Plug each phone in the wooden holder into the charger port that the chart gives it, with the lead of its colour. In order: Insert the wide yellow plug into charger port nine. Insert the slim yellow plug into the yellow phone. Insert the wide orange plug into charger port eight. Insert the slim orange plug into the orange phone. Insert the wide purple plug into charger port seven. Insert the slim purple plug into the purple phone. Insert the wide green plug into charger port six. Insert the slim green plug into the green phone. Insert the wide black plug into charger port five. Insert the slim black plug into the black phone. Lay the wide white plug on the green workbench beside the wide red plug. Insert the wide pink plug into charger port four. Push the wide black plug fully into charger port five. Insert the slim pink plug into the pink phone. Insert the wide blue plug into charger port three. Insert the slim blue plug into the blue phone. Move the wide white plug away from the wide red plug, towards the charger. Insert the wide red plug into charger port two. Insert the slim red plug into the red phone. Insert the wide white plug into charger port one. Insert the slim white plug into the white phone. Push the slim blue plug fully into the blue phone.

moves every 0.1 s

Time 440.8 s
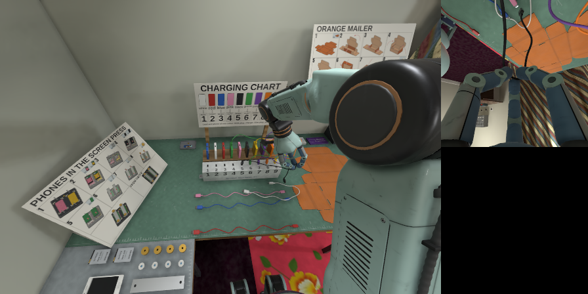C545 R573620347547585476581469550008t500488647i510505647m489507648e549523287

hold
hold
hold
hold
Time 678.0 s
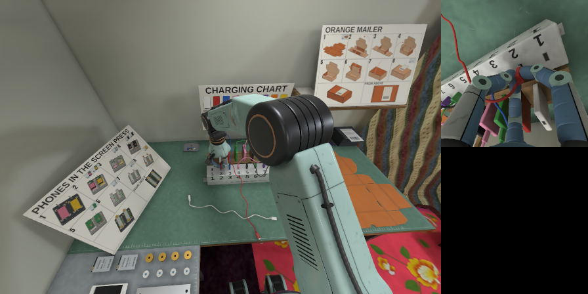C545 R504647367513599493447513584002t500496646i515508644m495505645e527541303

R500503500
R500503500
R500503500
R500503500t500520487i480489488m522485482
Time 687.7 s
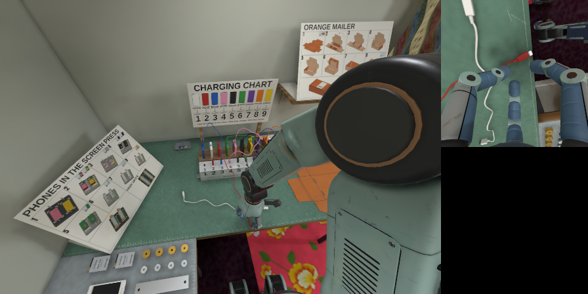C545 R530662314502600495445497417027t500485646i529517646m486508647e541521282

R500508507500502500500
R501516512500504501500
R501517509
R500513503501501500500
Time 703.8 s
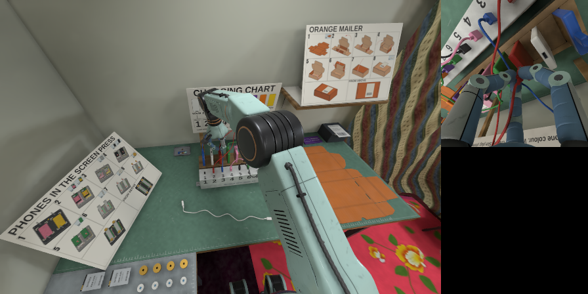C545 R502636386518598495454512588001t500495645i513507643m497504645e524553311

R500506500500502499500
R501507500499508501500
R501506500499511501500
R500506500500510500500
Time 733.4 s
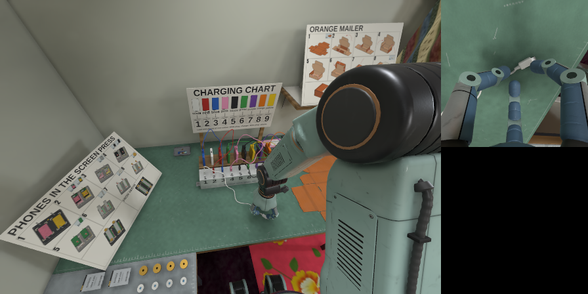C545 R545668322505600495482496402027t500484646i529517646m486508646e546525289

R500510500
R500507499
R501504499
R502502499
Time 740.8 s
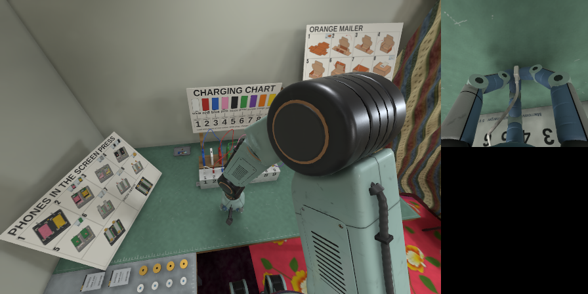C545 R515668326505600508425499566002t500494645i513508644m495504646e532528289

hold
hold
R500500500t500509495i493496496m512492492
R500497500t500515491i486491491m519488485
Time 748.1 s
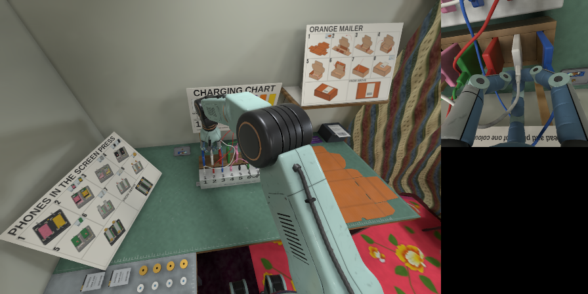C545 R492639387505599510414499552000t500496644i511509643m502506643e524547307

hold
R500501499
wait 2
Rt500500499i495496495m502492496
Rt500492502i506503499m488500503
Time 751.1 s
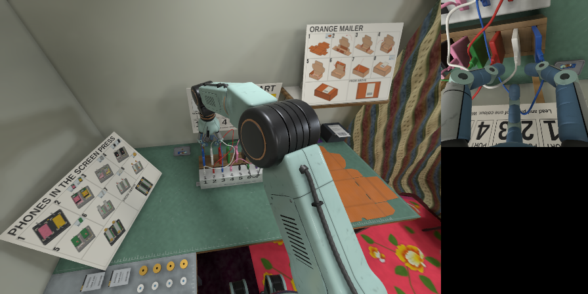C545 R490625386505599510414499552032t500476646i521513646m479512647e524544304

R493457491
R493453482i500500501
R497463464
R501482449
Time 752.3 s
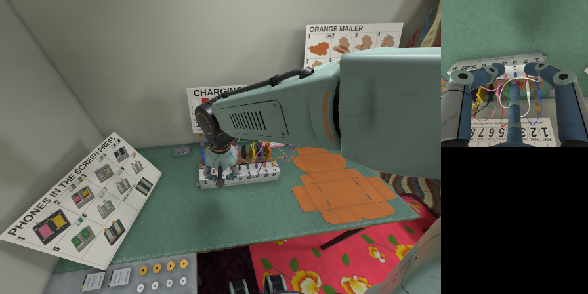C545 R505611328505599511414498551032t500476646i521513647m479512647e546512259

R548511463
R549511466
R552510474
R557509482
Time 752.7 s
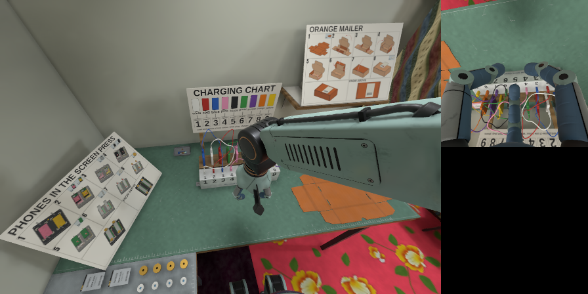C545 R527616314504599510414498551032t500476646i521513647m479512647e556509242

R560508492
R562507498
R563506502
R561506502
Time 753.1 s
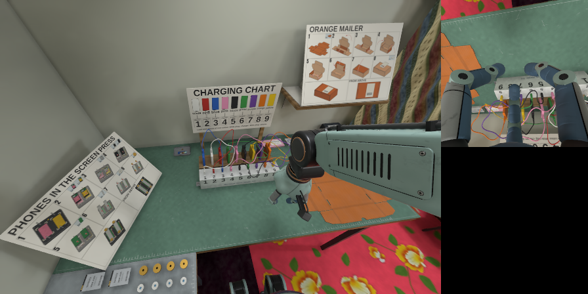C545 R554619313503599510414498551032t500476646i521513647m479512647e552509234

R554505502
R544504502
R533503502
R522502501500500498500
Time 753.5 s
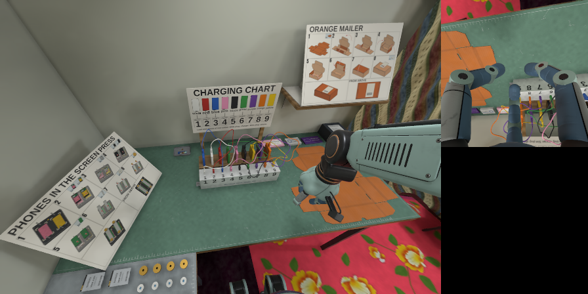C545 R570620313504599510414498552032t500476646i521513647m479512647e548509238

R512500501
hold
hold
hold
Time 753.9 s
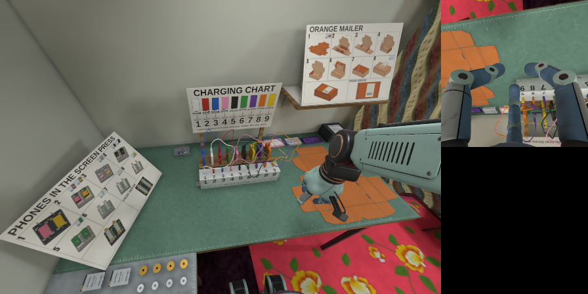C545 R572620313505599510414499551032t500476646i521513647m479512647e548509239

R486499502
R470498503
R455496504499503500500
R444494506499507500500
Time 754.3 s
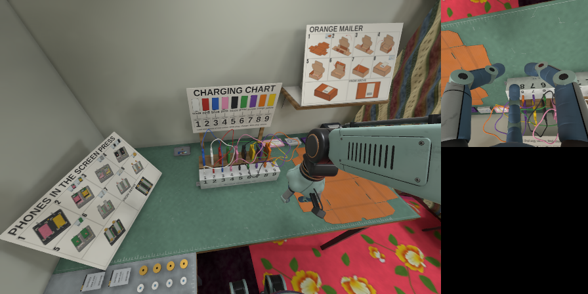C545 R561619314506599509415500553032t500476646i521513647m479512647e550509237

R440494506499508500500
R438495506499508501500
R438495506499508501500
R439495508498508501500
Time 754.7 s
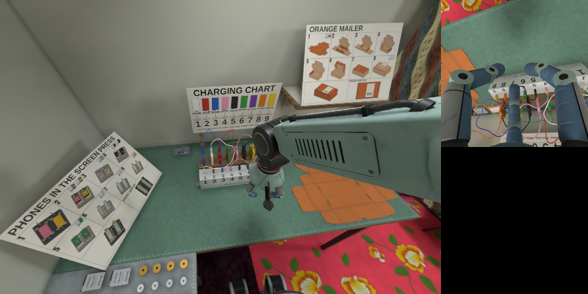C545 R531616317509599507423502564032t500476646i521513647m479512647e554509243

R441498515498508501500
R444501523499509501500
R447503531499509501500
R450505537499508501500
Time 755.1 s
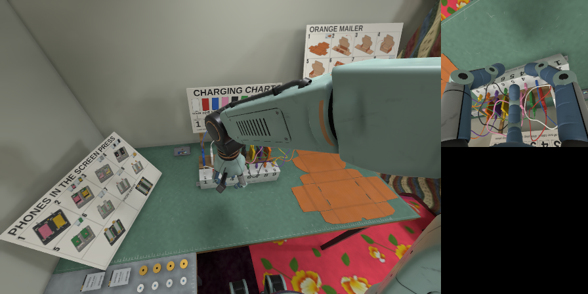C545 R508617328510599503432504573032t500476646i521513647m479512647e546512260

R453506539499508501500
R453506539499508501500
R453506538500508500500
R453507540500508500500
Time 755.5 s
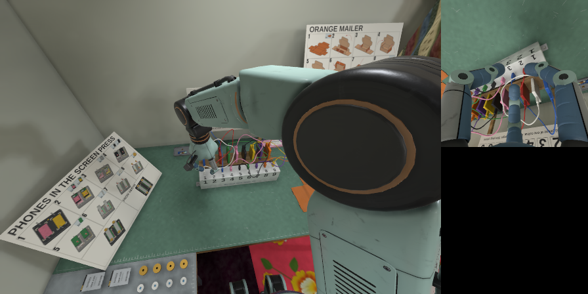C545 R490619343511599501440506580032t500476646i521513647m479512647e531521278

R455508543500505500500
R462508546500503501500
R473510552
R486511555
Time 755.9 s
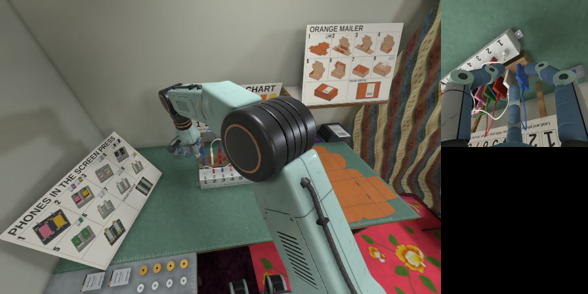C545 R473622366511599499445507583032t500476646i521513647m479512647e517538295

R494512552
R500511543
R511512530
R520512517
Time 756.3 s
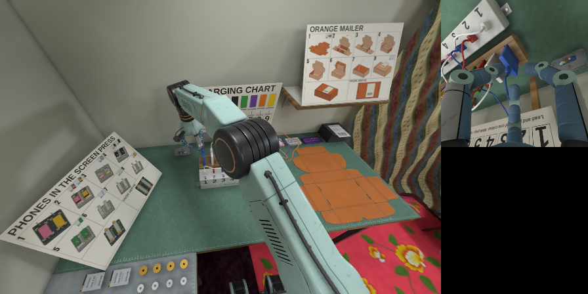C545 R474627381510599499445506583032t500476646i521513647m479512647e513556307

R522509509
R518507504
R510504502
hold
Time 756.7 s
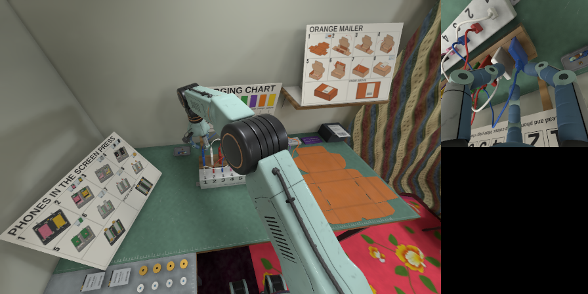C545 R481630383510599500445506583032t500476646i521513647m479512647e516554308

R500500500
hold
hold
R500501500t500501500i498499500m501499500
R501508500t500505500i495497500m504497500
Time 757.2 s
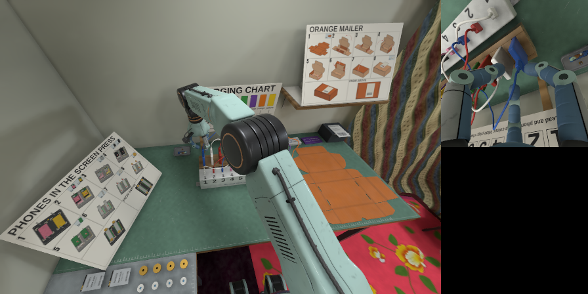C545 R481630383510599500445505583032t500476646i521512647m479512647e516554308

R502515500
R502517501t500505500i495497500m505498500
R501514501t500505500i495497500m505498500
R501509500t500505500i495497500m505498500
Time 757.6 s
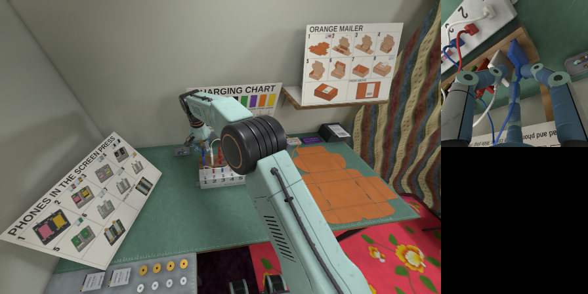C545 R482636384510599500445506583021t500481646i516510647m484509647e516556309

Rt500505500i495497499m505497500
Rt500505500i499499499m505497500
Rt500505500m505497500
Rt500505500m505497500
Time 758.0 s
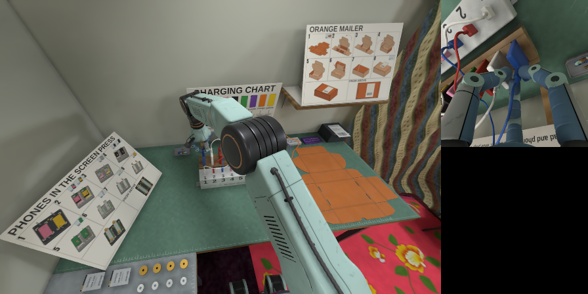C545 R482637384510599500445505583010t500488647i513508647m490506647e516556309

Rt500505500m505497500
Rt500505500m501499499
R500501500t500507496i489494495m511494493
R500502500t500517490i477487486m522487484
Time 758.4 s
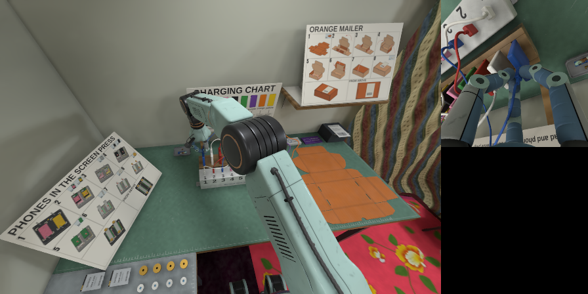C545 R482637384510599500445505583005t500493647i514508647m493504647e516556309

R500503500502500500500t500524483i467481475m531482473
R500503499503499501500t500525482i467481473m531482471
R501503500501498502500
R501504501499497501500
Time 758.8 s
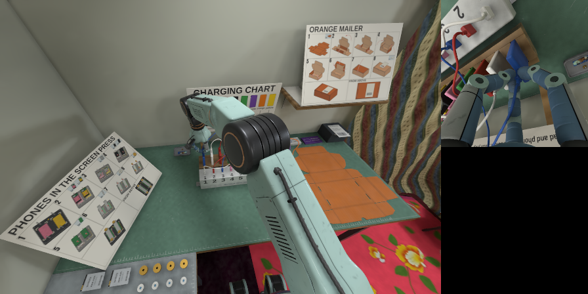C545 R482638383509600503444503583001t500494646i511507646m495503645e517554309

R500504501498501499500m530483472
R500504501497506497500
R500505501499503498500
R500505500501498500500
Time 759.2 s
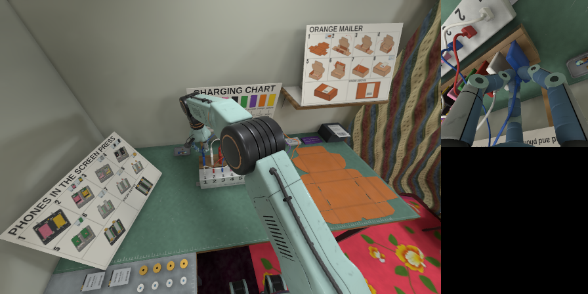C545 R482638384510599500447506584001t500494645i512507646m495503645e516556310

hold
hold
R501505500500500500500
R502505499501500501500
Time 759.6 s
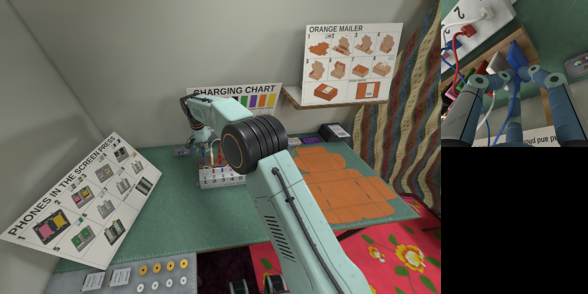C545 R482638384509600502445504583001t500494645i512507646m495503645e517555309

R503506499501498503500
R503506500501497503500
R502507500499501502500
R501507500496506500500
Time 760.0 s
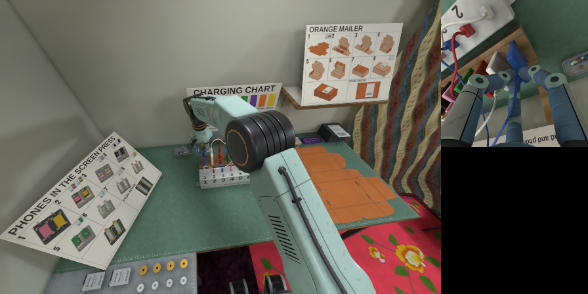C545 R482638383505600503444500583001t500494645i511508646m495503645e519552308

R501507500497504498500
R501507500500498498500
R501507500501497498500i468481474
hold
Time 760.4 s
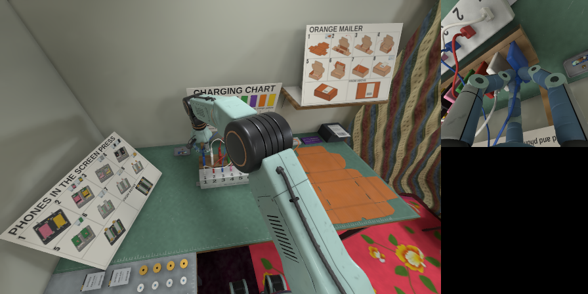C545 R482638383506600502445502583001t500494645i511508646m495503645e518553309

hold
R501505500
R500503500
R500502500500500500500
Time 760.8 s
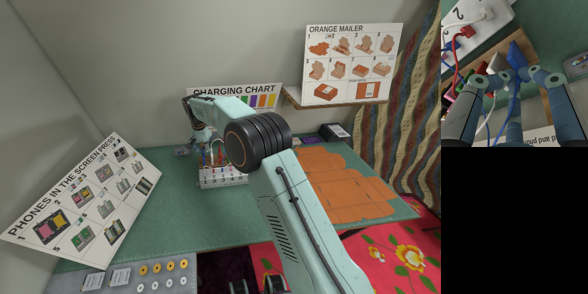C545 R482638383506600502445502583001t500494645i511507646m495503645e518553308

hold
R500502500
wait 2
Rt500521486i471483478m527485477
Rt500506494i485491490m511493490
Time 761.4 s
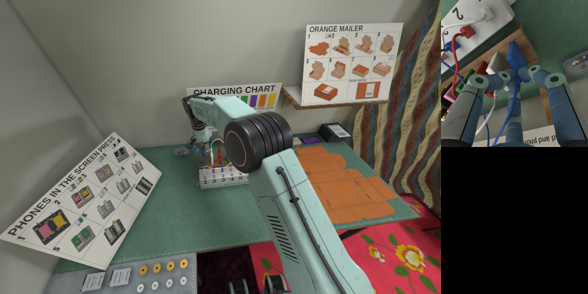C545 R482638383506600502445502583001t500494645i511507646m495503645e518553308

Rt500488500i503501499m492505499
Rt500482501i510505501m484510501
Ri511506501m483512502
Ri510505502
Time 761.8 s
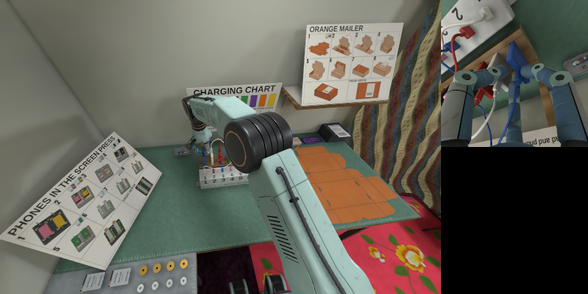C545 R482639383506600502445502583026t500478646i518511646m483510646e518553308

Ri503502501m495503501
Rm500500501
Ri499499500
hold
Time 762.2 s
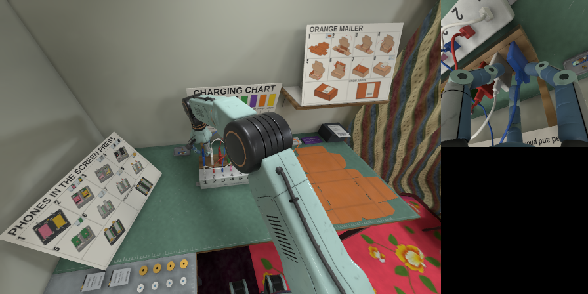C545 R482639383506600502445502583034t500476646i522513647m478513647e518553308

R500498500m501499500
R500497500
R500494500
R500490499
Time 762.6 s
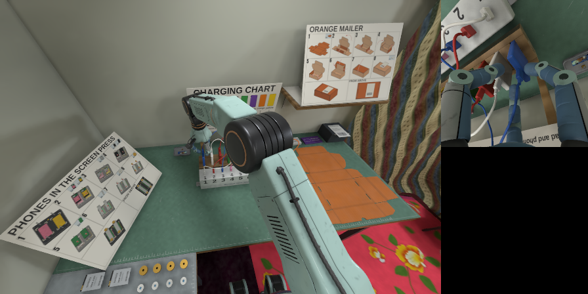C545 R482637383506600502445502583033t500475646i522512647m479512647e518553308

R498486499
R497483500
R497486500
hold
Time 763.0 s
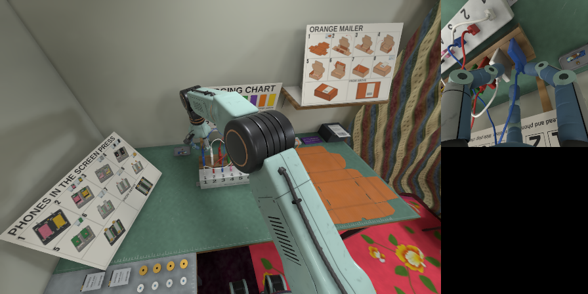C545 R481631383506600502445502583033t500475646i521512647m479512647e518551307

hold
R500500500
hold
R494497499
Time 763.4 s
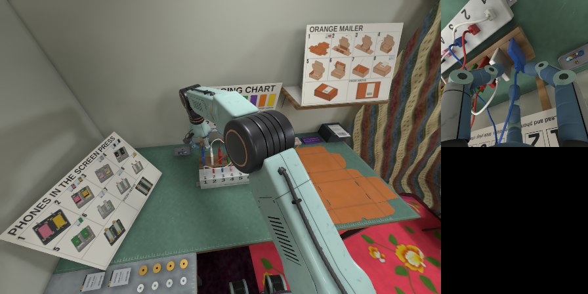C545 R480630383506600502445502583033t500475646i521512647m479512647e518551307

R483491497
R478486486
R480485469
R489485456
